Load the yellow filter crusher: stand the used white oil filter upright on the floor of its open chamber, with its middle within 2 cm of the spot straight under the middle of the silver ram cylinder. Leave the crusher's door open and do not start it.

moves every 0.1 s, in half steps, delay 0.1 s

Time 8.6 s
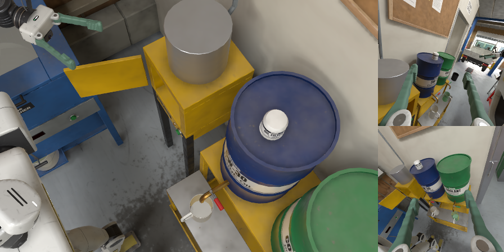C568 R520704198544550574581514443124e443718105 L428702386591507459460488409124e320759396

hold
L514504496500500498500
L535512489499500496500
L556520482499500494500
L573526476499500494500
L585528472499500494500
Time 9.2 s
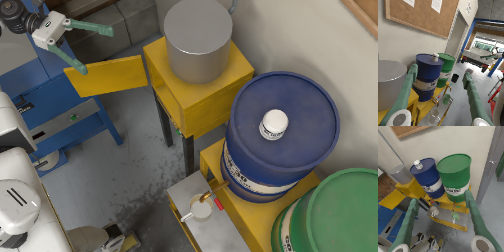C568 R520704198544550574581514443124e443718105 L435705384591505459460489409124e322761396

L591528469499500494500
L593528469501500496500
L593528469
L591526469502498498500
L589524471502496500500e565496529
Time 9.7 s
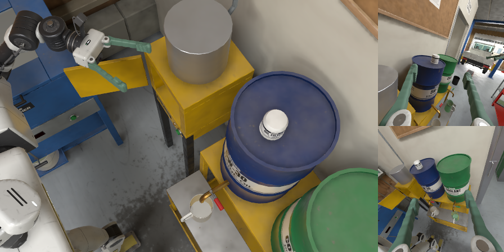C568 R520704198545550574581514442124e443718105 L463713374591501458458491410124e331759402

L587522472504496501500e579500527
L585520470505498503500e588504524
L585520470505498503500e599512516
L589518469507498505500e618518508
L594518467507496509500e628512504
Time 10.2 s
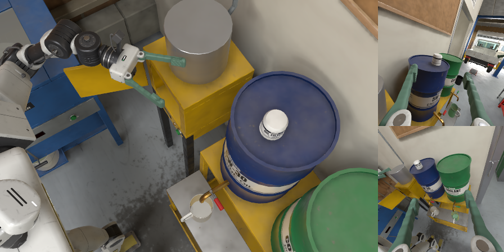C568 R520704198544550574581514442124e443718105 L486719365591505460460494409124e354760409

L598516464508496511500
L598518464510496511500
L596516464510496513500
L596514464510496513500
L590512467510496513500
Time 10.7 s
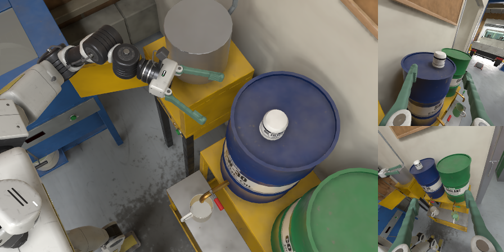C568 R520704198545550574581514442124e443718105 L510724356592515463463497407124e387759408

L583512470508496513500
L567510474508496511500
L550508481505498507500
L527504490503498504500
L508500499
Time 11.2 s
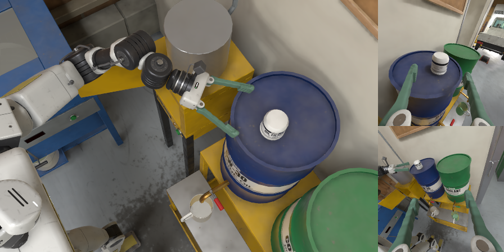C568 R520704198544550574581514443124e443718105 L531727348590527466465500406124e410752402

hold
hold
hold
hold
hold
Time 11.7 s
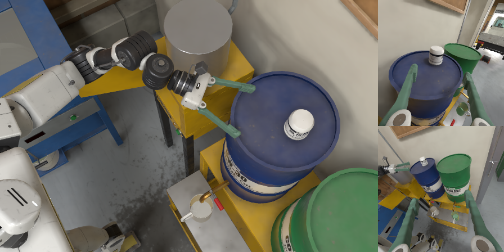C568 R520704198544550574581514443124e443718105 L532727348590527467466500406124e412752402

L523504495
L549508491
L571512486
L587514484
L596518480
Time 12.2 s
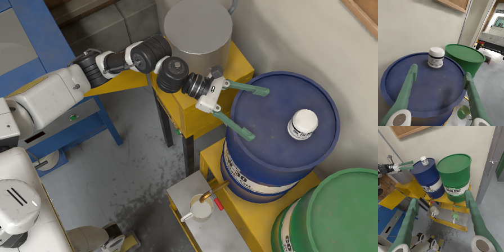C568 R520704198544550574581514443124e443718105 L541728346590528467466500406124e418752398

L596516482
L587514484e554490454
L573512486e547490459
L553510490
L536508495
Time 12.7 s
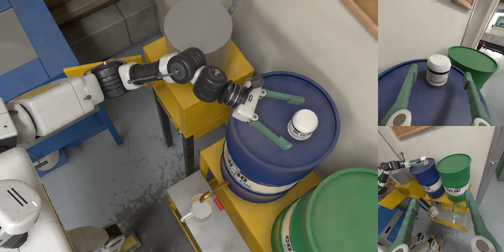C568 R520704198544550574581514443124e443718105 L567733341590528467465500406124e433748386

L518500497
L506500499
hold
hold
L514502500
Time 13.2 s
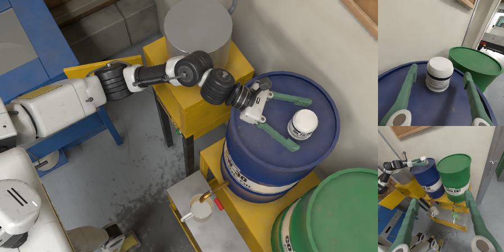C568 R520704198544550574581514443124e443718105 L571733340590528467466500406124e436747384

L526502500
L518500501
L506500501
hold
hold
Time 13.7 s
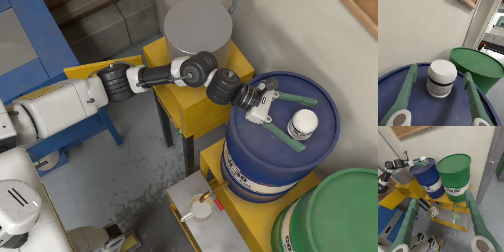C568 R520704198544550574581514443124e443718105 L574733341590528467466500406124e438745382

L498500500500500500460
L500500500500500500460
L500500500500500500460
hold
L500500500500500500460
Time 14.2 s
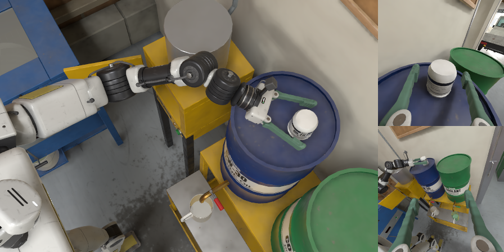C568 R520704198544550574581514443124e443718105 L574733341590527467466500406109e438745382

L500500500500500500460
L500500500500500500460
L500500500500500500460
L500500500500500500460
L500500500500500500490
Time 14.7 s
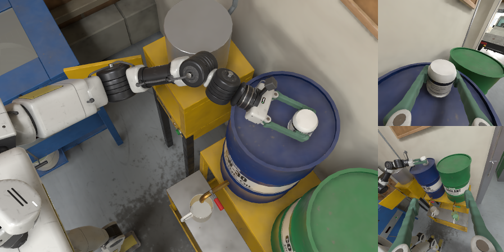C568 R520704198544550574581514443124e443718105 L574733341590527467466500406060e438745382

L500498500500500500490
L494484501500500500490
L484466504
L465452511
L444450518
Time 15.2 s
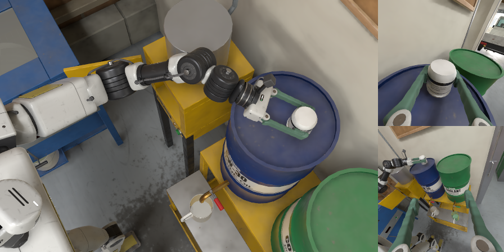C568 R520704198544550574581514443124e443718105 L572729341590528467466500406060e438744383

L423456525500498500500
L407466529e452510543
L401478530
L401486530
L399494530498500500500
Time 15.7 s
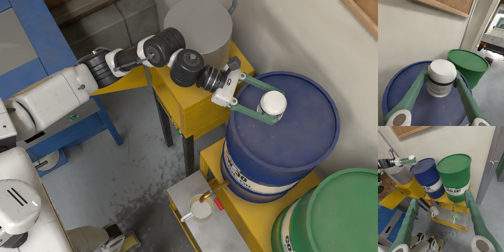C568 R520704198544550575581514443124e443718105 L549720349591527469467500405060e427745394

L399502530
L399510530500498502500
L402518532
L403530530500498500500
L407540527500496500500e400536520
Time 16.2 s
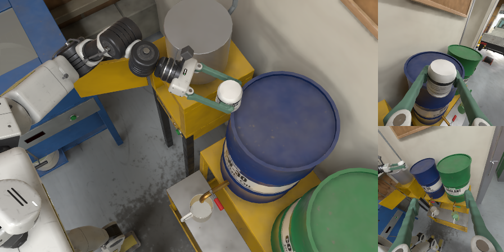C568 R520704198544550575581514443124e443718105 L521722358592527471469500405060e406749406

L413550526500494500500e397540513
L417558526500494500500e390538505
L425566525498494500500
L431570524500494500500e378526495
L436578521500492500500e363498499
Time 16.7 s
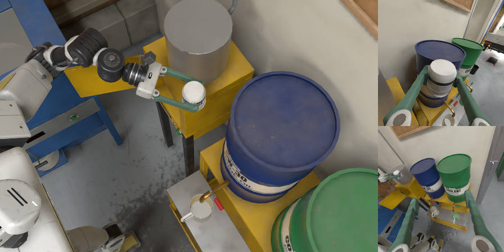C568 R520704198544550575581514443124e443718105 L498738365593527476475500403060e376760409

L438580521500490500500e357472502
L441584523500488500500e367456499
L444588520500488500500e384448494
L450588521500488500500e408446493
L453588523500486500500e432452493
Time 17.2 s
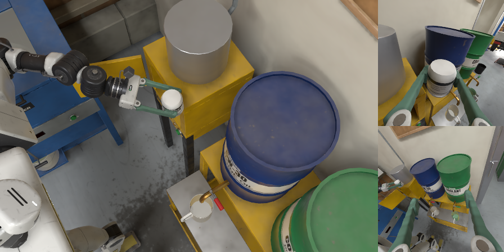C568 R520704198544550575581514443124e443718105 L482761371595528486485500401060e340752409

L455592525500484500500e450480487
L459592526500482498500e458514476
L463592527500480498500
L464592529500480500500
L468592531500480500500
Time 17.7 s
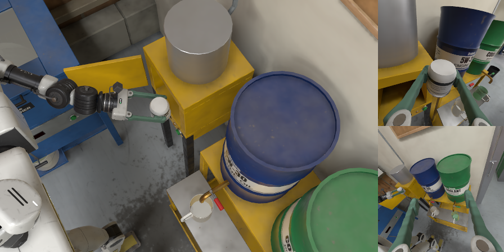C568 R520704198544550574581514443124e443718105 L471788378596528501501500400060e325750404

L472592532500478500500
L475594536500476500500
L477596538500476500500
L480594541500476500500e503558453
L480594543500474502500e510556454
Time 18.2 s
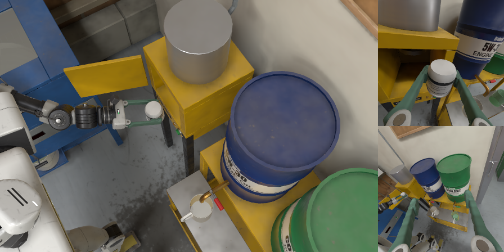C568 R520704198544550574581514443124e443718105 L463814388594527521522500402060e320766390

L482594543500474502500e513560448
L484594543498474500500
L486586540498474500500
L485576536500476502500
L486562528500482502500
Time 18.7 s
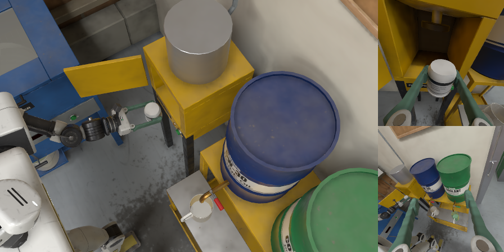C568 R520704198544550574581514443124e443718105 L459838399587527541542499409060e324782376

L491548521500486500500
L496526513500492500500
hold
hold
hold
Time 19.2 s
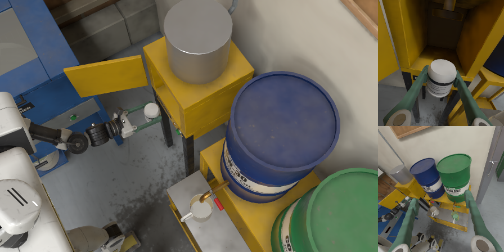C568 R520704198544550574581514443124e443718105 L457849404582527550552500414060e328789369

L520500513
L544500528
L564500541
L573502548
L580502551
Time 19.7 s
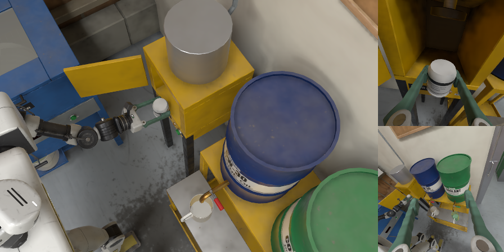C568 R520704198544550574581514443124e443718105 L468849411582527550552500414060e335791371

L582502553
L586502554
L584502555
L577502548
L566504541
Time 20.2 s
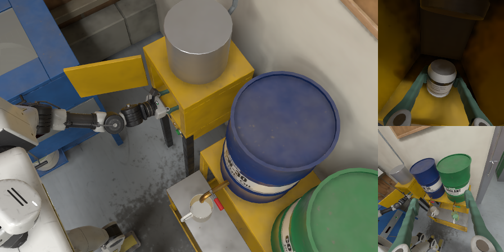C568 R520704198544550574581514443124e443718105 L491850426582527550552500414060e358795375

L549510531
L533514522
L518514510
L506510503
L500506498
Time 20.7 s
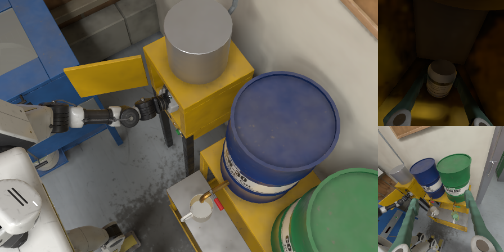C568 R520704198544550574581514443124e443718105 L502853432582527550552500414060e373795375

hold
hold
hold
L500502500500500500540
L500502500500500500540
L500502500500500500540
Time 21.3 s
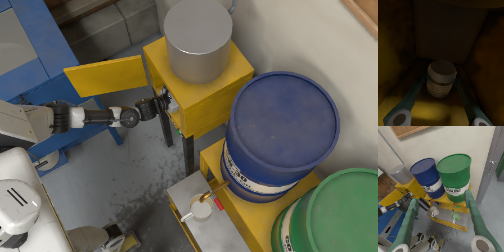C568 R520704198544550574581514443124e443718105 L502854432582527550552500414061e374795375

L500500500500500500540
L500500500500500500539
hold
hold
hold
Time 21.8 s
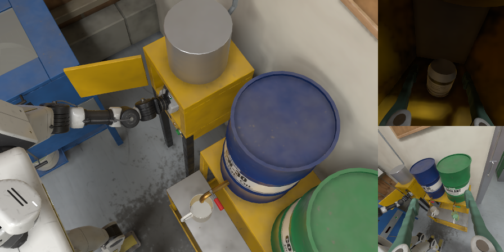C568 R520704198544550574581514443124e443718105 L502854432582527550552500414124e374795375

L498500498
L480498487
L460494475
L440492464
L427492456
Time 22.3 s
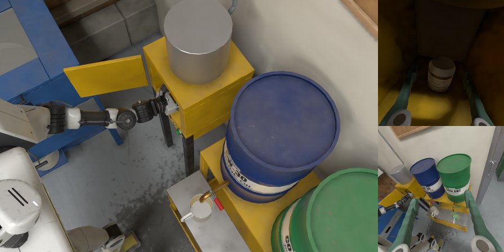C568 R520704198544550574581514443124e443718105 L497853429582528550552500414124e368796375

L422494448500500500500
L422492448
L420490449
L420492449
L422492450e428488480
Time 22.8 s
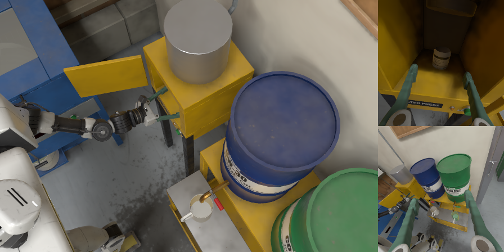C568 R520704198544550575581514443124e443718105 L476851416582528550552500415124e345793373

L429492455
L442494464
L458496472
L476498485
hold
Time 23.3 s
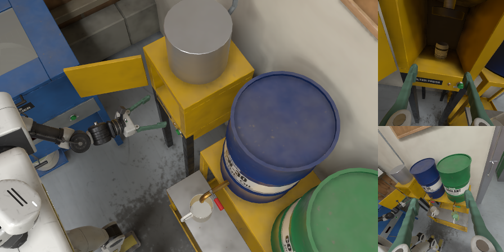C568 R520704198544550575581514443124e443718105 L458849405582528550552500415124e329789369

hold
L502500500
hold
hold
L500500500
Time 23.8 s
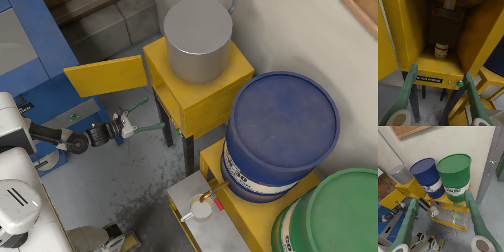C568 R520704198544550574581514443124e443718105 L457849404582528550552500414124e328789369

hold
hold
hold
hold
hold
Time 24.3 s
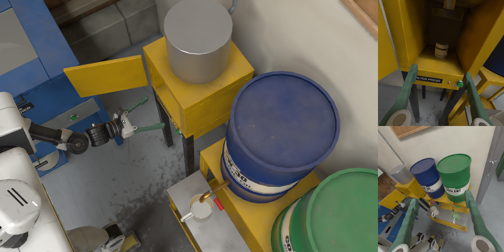C568 R520704198544550574581514443124e443718105 L457849404582528550552500414124e328789369

done
